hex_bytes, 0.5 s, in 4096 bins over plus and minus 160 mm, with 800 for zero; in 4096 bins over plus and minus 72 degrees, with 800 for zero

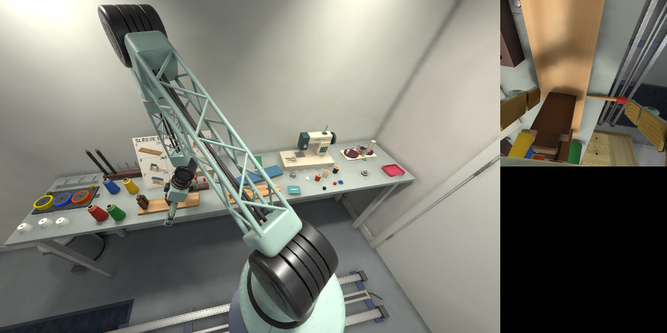R -449 837 508, -49 87 -7, 18 2 -98, 173. Base. Camera 850, 0 70 71, 100 0 0

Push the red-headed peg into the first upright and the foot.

7F77F17D0800800800458800800800
